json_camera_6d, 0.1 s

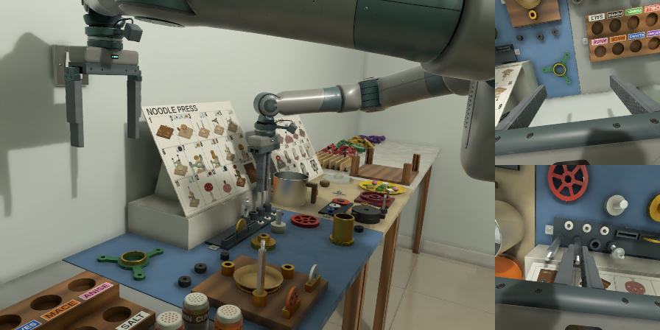R 45 70 1283, -5 97 22, -50 16 -85, 13. L -275 -57 801, -6 97 22, -49 17 -85, 128. Base. Camera 449, 5 -97 -22
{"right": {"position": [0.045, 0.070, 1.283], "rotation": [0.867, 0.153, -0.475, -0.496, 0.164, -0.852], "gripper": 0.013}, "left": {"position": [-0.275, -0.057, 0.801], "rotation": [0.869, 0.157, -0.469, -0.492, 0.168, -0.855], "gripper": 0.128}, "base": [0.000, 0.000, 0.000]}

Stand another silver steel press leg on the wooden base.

{"right": {"position": [0.046, 0.067, 1.283], "rotation": [0.867, 0.153, -0.475, -0.496, 0.166, -0.852], "gripper": 0.000}, "left": {"position": [-0.275, -0.057, 0.801], "rotation": [0.869, 0.157, -0.469, -0.492, 0.168, -0.854], "gripper": 0.128}, "base": [0.000, 0.000, 0.000]}
